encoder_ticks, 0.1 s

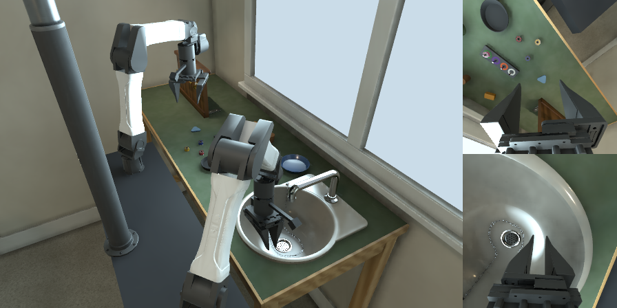R joints 38 36 105 50 95 -51, 329 -149 790, -9 -18 -98, -100 1 9, 22. L joints -28 12 86 83 90 24, 317 419 1001, -1 0 -100, -79 61 1, 75. Camera -31 -626 1538, 36 72 -59, 89 -46 -2
2485,2457,3243,2613,3130,1471,22,1725,2182,3025,2990,3076,2324,75

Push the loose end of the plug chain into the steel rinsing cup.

2484,2526,3203,2587,3133,1392,22,1725,2182,3025,2990,3076,2324,75
